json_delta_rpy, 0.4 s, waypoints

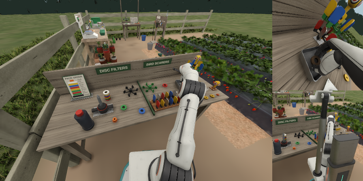R 793 -419 28, 2 -3 -100, 57 -82 4, 44, tips 22 35 176, 34 100 178, 9 101 178, -14 61 79, -31 59 72. Base. Camera 26 150 671, 73 -4 -68, -6 -100 0

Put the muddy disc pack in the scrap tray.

{"arm": {"position": {"x": -0.2, "y": -0.2, "z": -4.2}, "grip": 0.22, "thumb": {"thumb_x": 2.2, "thumb_y": 37.0, "thumb_z": -12.0}, "index": {"index_x": -2.4, "index_y": -21.1, "index_z": -6.1}, "middle": {"middle_x": -0.9, "middle_y": -18.0, "middle_z": -6.2}, "ring": {"ring_x": -0.2, "ring_y": 0.4, "ring_z": -0.4}, "little": {"little_x": 0.6, "little_y": -0.1, "little_z": 0.1}}, "base": {"forward": -0.1, "left": -0.1, "turn_left": 0.0}}
